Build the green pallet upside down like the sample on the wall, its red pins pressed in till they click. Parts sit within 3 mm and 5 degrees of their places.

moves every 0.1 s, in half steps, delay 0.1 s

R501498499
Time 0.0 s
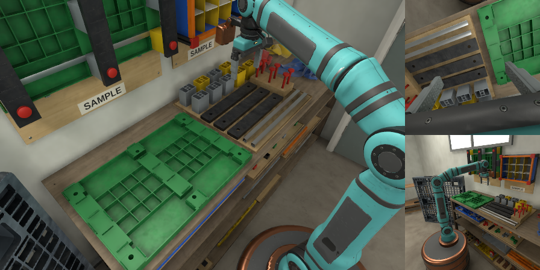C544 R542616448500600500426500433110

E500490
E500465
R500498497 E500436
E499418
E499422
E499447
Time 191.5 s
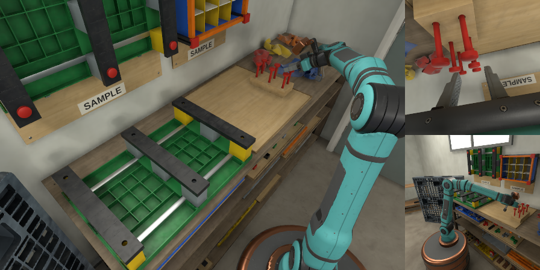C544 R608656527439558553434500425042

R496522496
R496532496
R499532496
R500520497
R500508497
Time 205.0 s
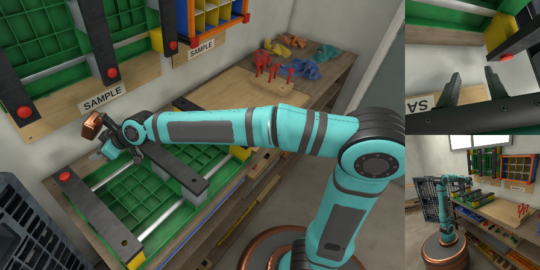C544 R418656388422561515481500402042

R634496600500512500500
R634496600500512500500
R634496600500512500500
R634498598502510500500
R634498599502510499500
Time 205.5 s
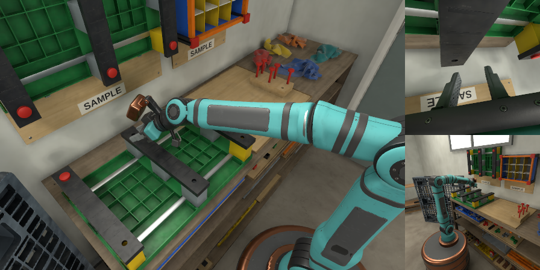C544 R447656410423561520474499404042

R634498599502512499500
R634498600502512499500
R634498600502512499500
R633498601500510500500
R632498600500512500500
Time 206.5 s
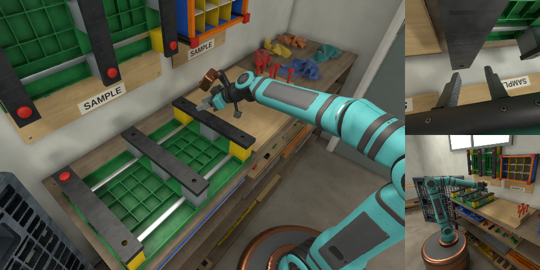C544 R504655453427560532459500409042

R634498602500512500500
R634498600500512500500
R633500602500512500500
R634498600502512499500
R633498601502512499500
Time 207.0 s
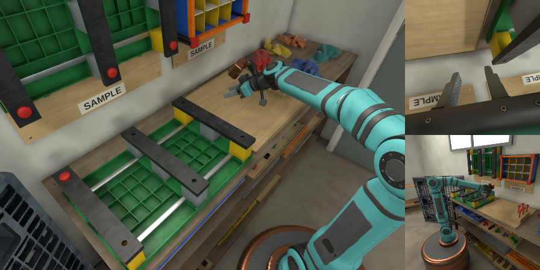C544 R533655475429559538452499412042

R633498600502510499500
R634498600500510500500
R634498599500510500500
R633498599500512500500
R631498599502512499500
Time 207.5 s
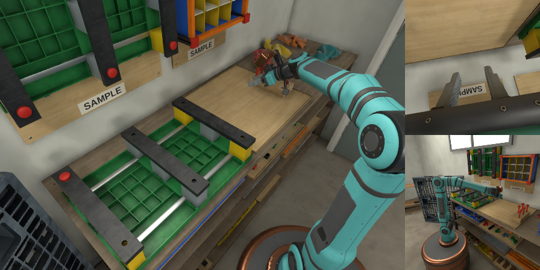C544 R562655496432559543446499416042

R632498600502512499500
R634498600502512499500
R634498599502510499500
R634498598500510500500
R631498597500510500500
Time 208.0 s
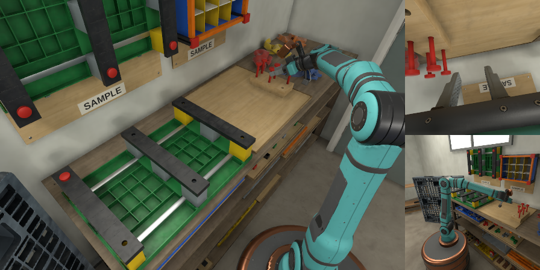C544 R591655518435558549439500420042

R621500588501510502500
R607502576503510500500
R581502558
R556502542502506499500
R532498522
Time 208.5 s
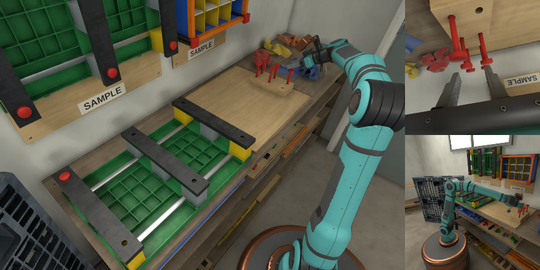C544 R614656536438558553435500424042

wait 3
R499498499
hold
hold
R497496497
R496496496
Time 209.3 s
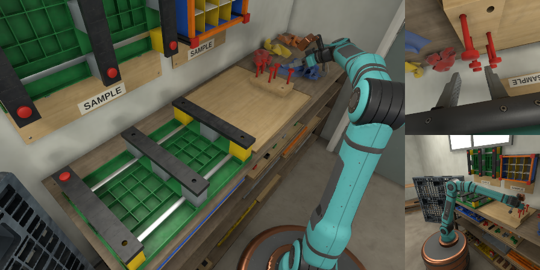C544 R617657538439558554434500425042

hold
hold
hold
R499510496
R500522494
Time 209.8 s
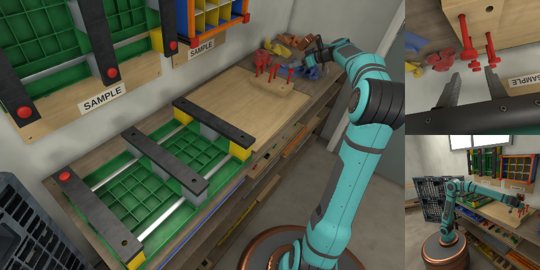C544 R616657538439558554434500425042

R500532494
R500532494
R499522496
hold
hold
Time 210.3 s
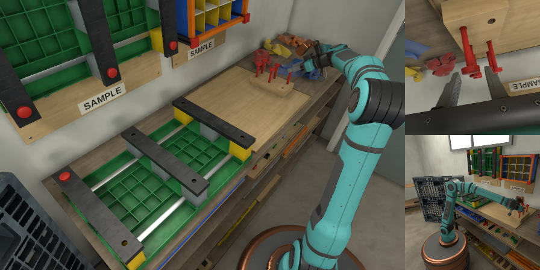C544 R616663537439558554434500425042

hold
R500496497500500500479
hold
hold
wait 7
R500478497
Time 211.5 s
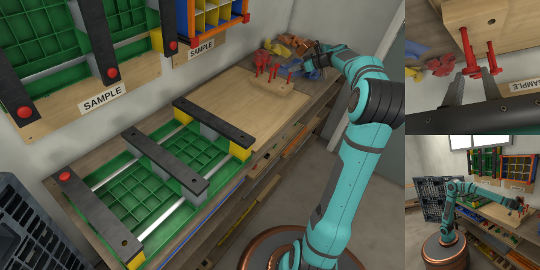C544 R616663537439558554434500425030

R500460497
R500436497
R498424494
R488424489
R474434480
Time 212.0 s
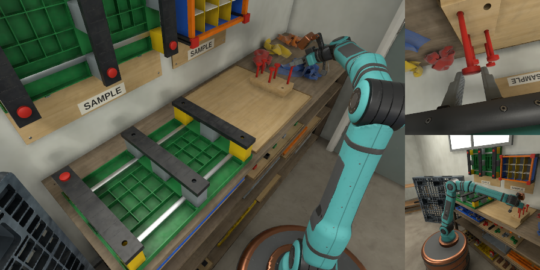C544 R616653537439558554434500425030

R446450463
R417462443
R390466424
R375472413
R368474409
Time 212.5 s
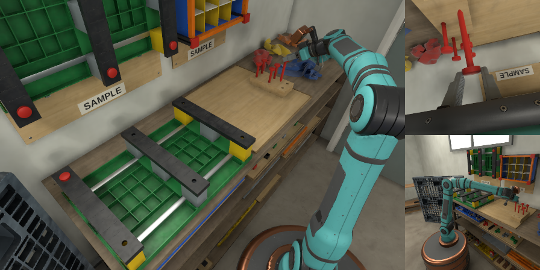C544 R600643527439558554434500425030

R365476409
R365476409
R366476407
R366476408
R366476408
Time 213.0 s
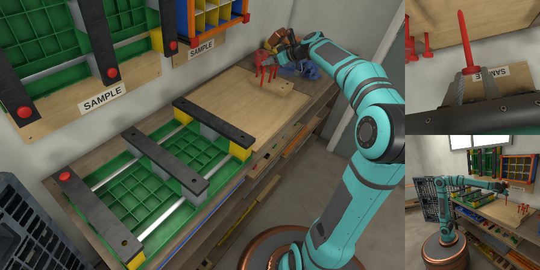C544 R571639508439558554433500425030

R365478409
R365478409
R363478407
R365476406
R365478406
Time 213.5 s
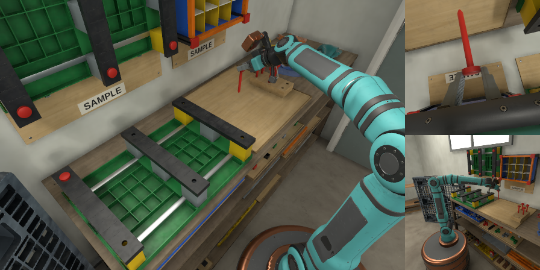C544 R541634488440558554433500425030

R366478408
R365480409
R365480409
R365482409
R363484408
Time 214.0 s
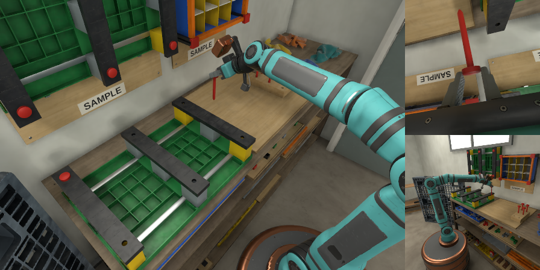C544 R512631469440558554433501426030

R363486408
R363490408
R362494409
R362496409
R362498409
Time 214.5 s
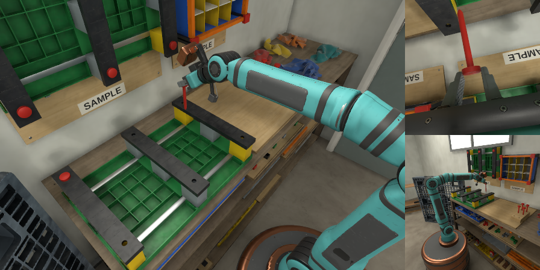C544 R482629449440558554433501425030

R363500408
R365504409
R366506410
R376510418
R391514426
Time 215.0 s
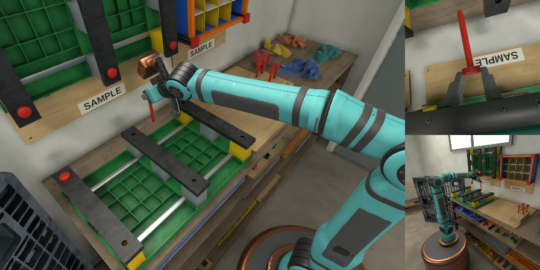C544 R452630430440558554433501425030

R417512443
R444510459
R472504477
R489500491
hold
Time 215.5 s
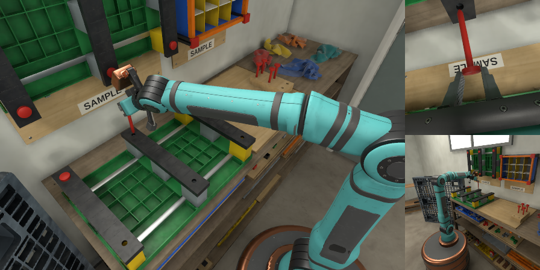C544 R437632419439558554434500425030

hold
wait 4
R506498500
hold
hold
hold
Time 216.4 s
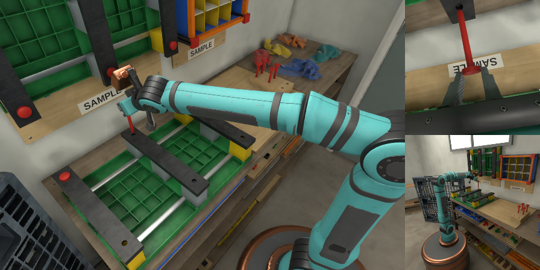C544 R437633420439558554434500425030

hold
R503498500
R501502501
R500506500
R500508500
R501510499
R504510499
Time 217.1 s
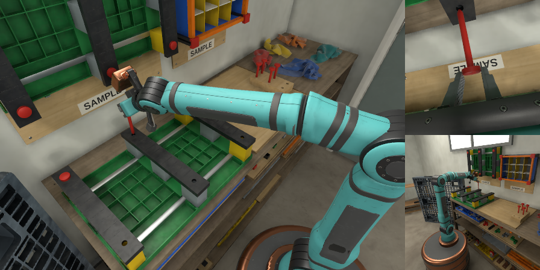C544 R437634420439558554434500425030

R504512499
R503512500
R501512499
R501512499
R501510499
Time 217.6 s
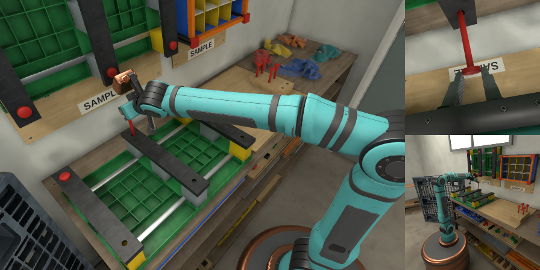C544 R437637420439558554434500425030

R503506500
R503502500
hold
hold
R503510500500506500500
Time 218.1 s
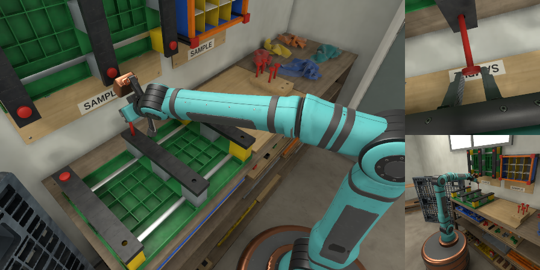C544 R437639420439558554434500425030

R503526500500512500500
R503550500500524500500
R503562500500534500500
R504568501501540501500
R503566500501538501500
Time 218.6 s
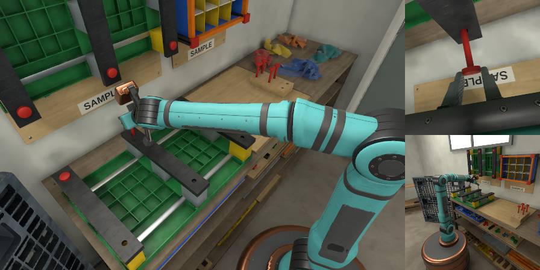C544 R437648420448558562423500436030

R504562501500526500500
R503552499500514500500
R504540500
R503532499
R503524499
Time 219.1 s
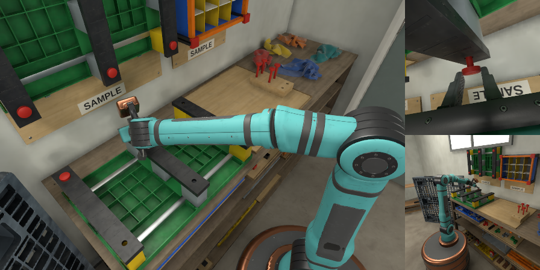C544 R438660420458558570415500448030

R503516499500500500510
hold
hold
R503498499
R503496499
R502480501497500498500
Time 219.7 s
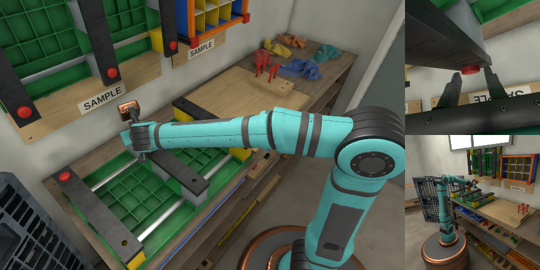C544 R438663420458558570414500448040

R502466501495500497500
R502460501492500498500
R502468501492500498500
R502480501
R502490501498500499500
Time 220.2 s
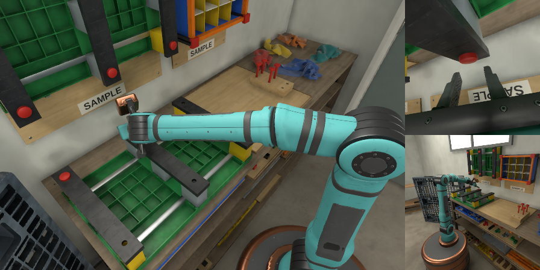C544 R437658420459562567414500448040

hold
R503498499500500500473
hold
hold
hold
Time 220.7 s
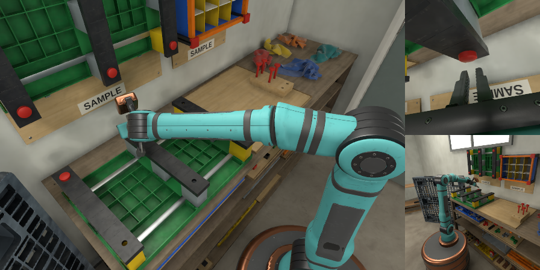C544 R437657420459562567415500448013

hold
R504504500
R504514500
R503522502
R502524501
R502522501498500499500
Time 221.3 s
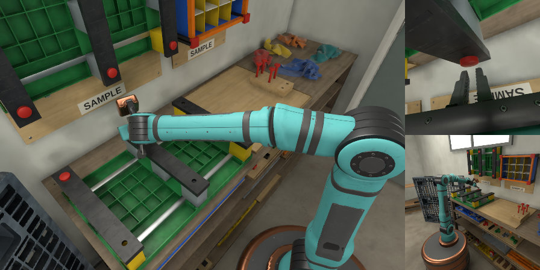C544 R438660420459562567414500448013

R502520501
R502520501497500498500
R501526503
R500526504
R500528504
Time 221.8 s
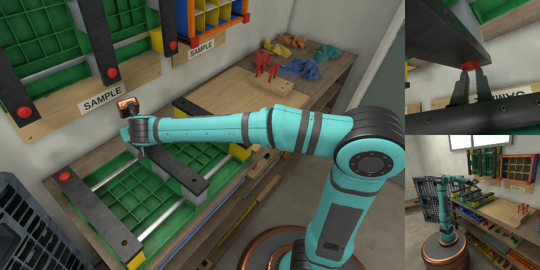C544 R438662420459562567415499448013

R498530503496500495500
hold
hold
hold
R502500501497500498500
R507472504500500500500
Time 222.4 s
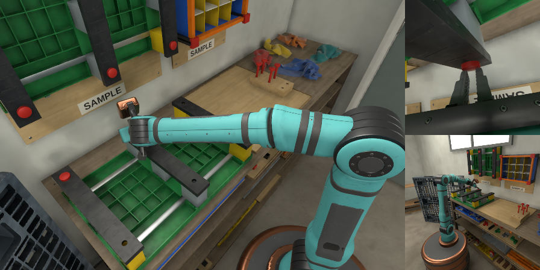C544 R438662420459562567415500448013

R523458516
R546452528502498501529
R575464550502496501500
R597480571502494501500
R613488587500494500500
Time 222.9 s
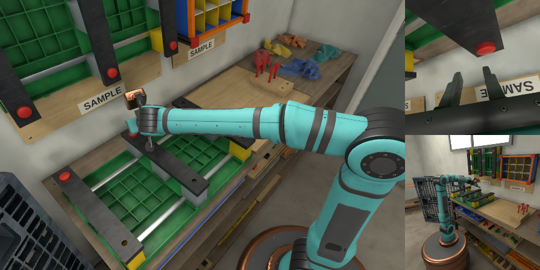C544 R445656427458561567415500447042

R622492592500494500500
R625492594502494501500
R627494594502494501500
R627496594502494501500
R626496595502494501500
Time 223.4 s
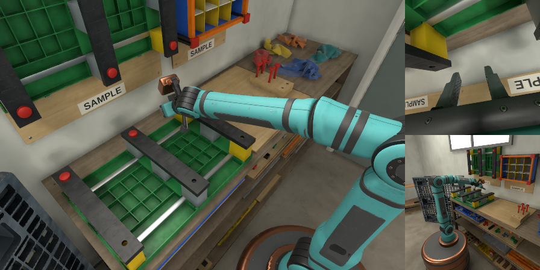C544 R472655447454561564418499442042

R626498595503494500500
R625498596503494500500
R626496596503494500500
R626498596500494500500
R624498594500494500500
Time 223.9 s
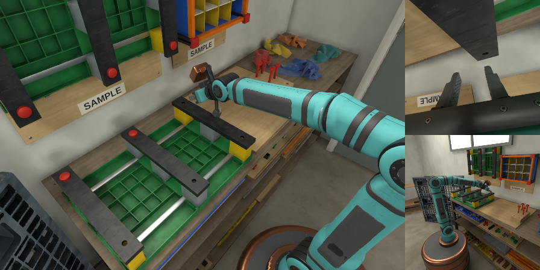C544 R499655468450560563421500438042

R625498594503494500500
R624498595503494500500
R624498595503494500500
R623498596502494501500
R625498594502494501500
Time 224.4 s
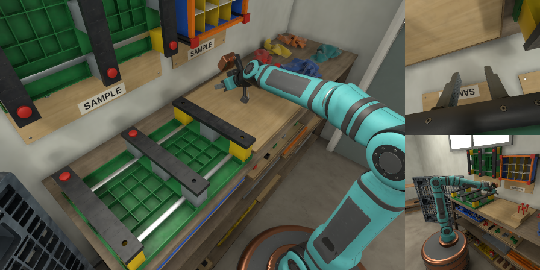C544 R526655489447560560425500434042

R625498594503494500500
R623500594501494499500
R623498593501494499500
R624498593500494500500
R624498593501494501500
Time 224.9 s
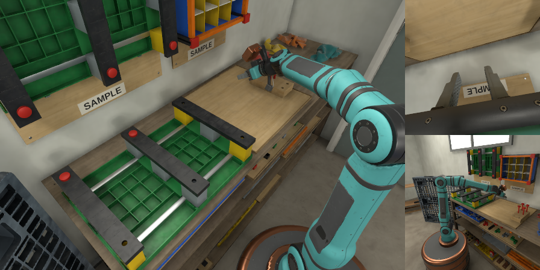C544 R553655510444559558428500431042

R623498594501494501500
R622500593503494500500
R621500591503494500500
R612500584503494500500
R600502573
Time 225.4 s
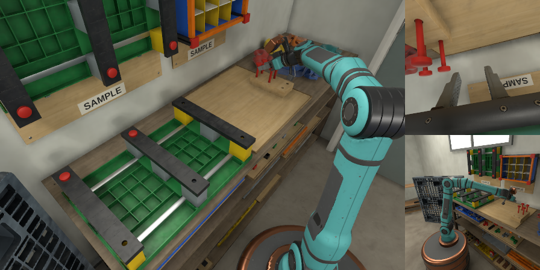C544 R579656531441558555432500427042

R576502555500496500500
R552502536
R526500520
R511498506
hold
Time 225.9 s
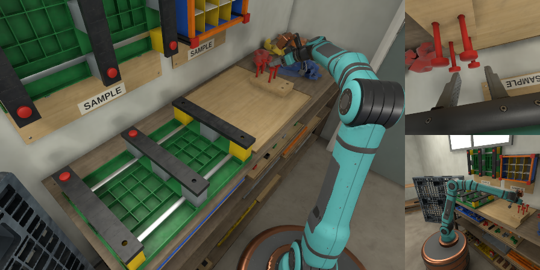C544 R593656541439558554434500425042

hold
hold
hold
R497496497
R496496496
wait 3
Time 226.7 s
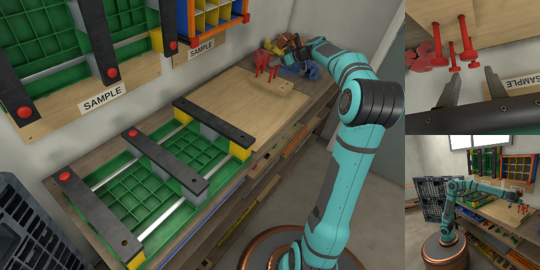C544 R592657541439558554433500425042

R499510496
R499522496
R499532496
R500530497
R500518497
R502508496
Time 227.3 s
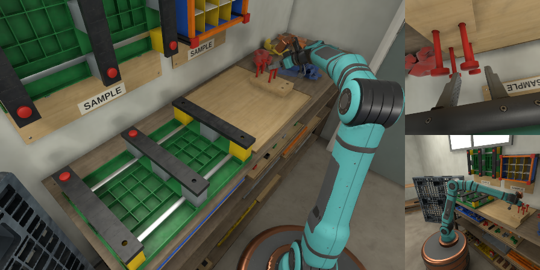C544 R592661541439558554433500425042

hold
hold
hold
R499496499500500500479
hold
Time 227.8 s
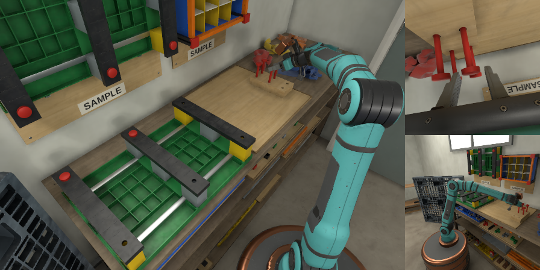C544 R592663540439558554433500425042

hold
R500496497
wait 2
R500478497
R499458496
R499434496
R496422496
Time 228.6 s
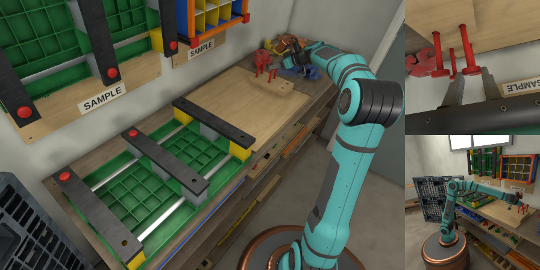C544 R592660541439558554433500425030

R486420491
R471428480
R440438460
R411448440
R384456424
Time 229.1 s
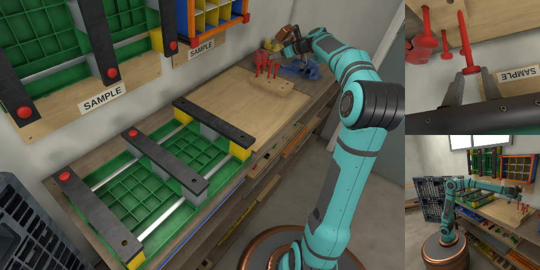C544 R588645538439558554433500425030

R370462415
R365468409
R363472408
R363474408
R363474411
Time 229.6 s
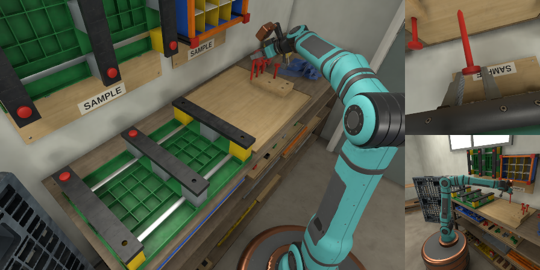C544 R560638520440558554433500426030

R362474409
R362476409
R362476409
R362476409
R362478409
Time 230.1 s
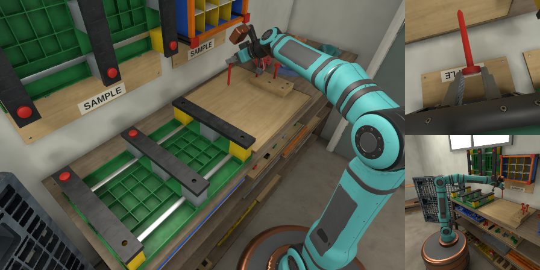C544 R530633501440558554433500426030

R362482407
R362488407
R363492408
R374500414
R388506424
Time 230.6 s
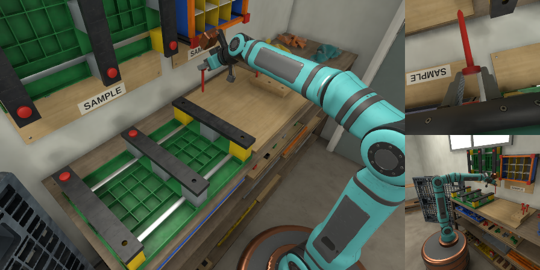C544 R500630482440559554433500426030

R414510440
R441510459
R469506477
hold
hold
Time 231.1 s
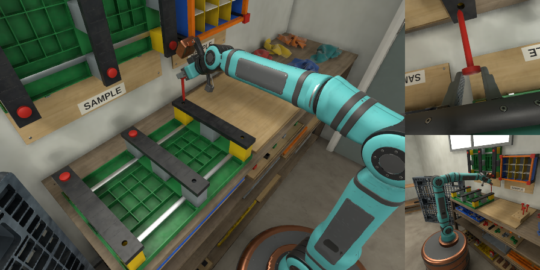C544 R482632470439558554433500425030

hold
hold
hold
R503498500
hold
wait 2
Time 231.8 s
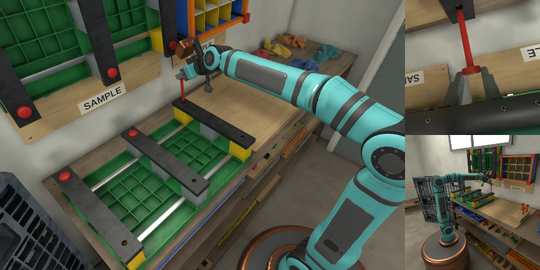C544 R482633470439558554433500425030

hold
R503500497
R503504497
R503506497
R501508499
R501510499
R501512499
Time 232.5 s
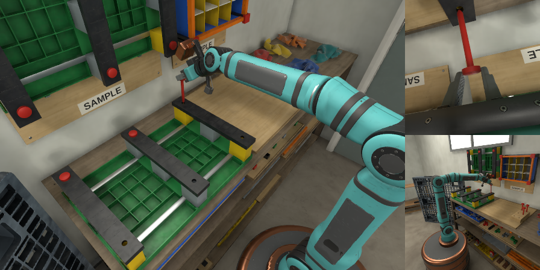C544 R482634470439558554433500425030

R501512499
R501512499
R501512499
R500512497
R500510497
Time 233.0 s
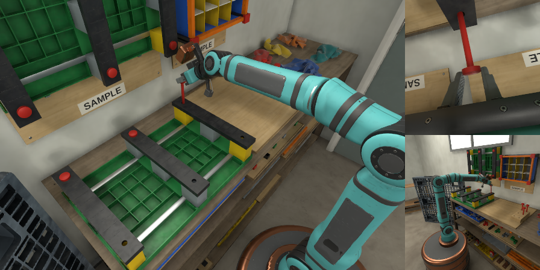C544 R482637470439558554433500425030

hold
R501500499
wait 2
R501510499500504500500
R501526499500512500500
R501544499500522500500
